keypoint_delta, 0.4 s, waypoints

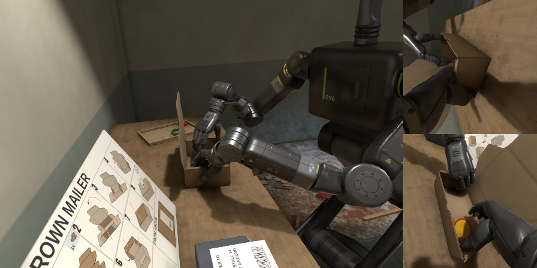R 12 418 854, 0 100 -1, -68 0 -74, 70, tips 15 7 125, 21 91 126, 4 93 125, -13 94 122, -27 94 107. L -32 449 678, -63 78 -2, -9 -10 -99, 3, tips 19 -43 123, 20 -62 124, 4 -60 125, -12 -57 121, -27 -60 109. Base. Camera 1277, -2 39 92, 100 6 0

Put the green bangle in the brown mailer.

R497448550520500499481501499t499489499i500508499m500505500r500506500l499505498 L499502500501500504500499495t505474486i500519492m500506497r501505498l500501500 B500500500
